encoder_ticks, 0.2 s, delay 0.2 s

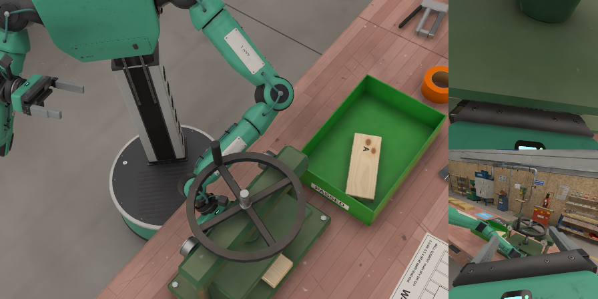R joints 38 23 -12 138 -104 68 -21, 459 -57 512, 34 94 -7, 88 -29 36, 110. L joints 44 36 -71 91 8 -87 -79, 655 303 20, 51 50 -70, 70 -71 0, 110. Torso joints 859. Camera 1297 342 1530, -53 -2 -84, 9 99 -8
2476,2315,1914,3613,868,2818,1807,110,2546,2460,1240,3080,2136,1058,1153,110,859

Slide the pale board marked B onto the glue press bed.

2476,2315,1914,3614,868,2818,1808,110,2544,2463,1240,3146,2135,995,1162,110,859
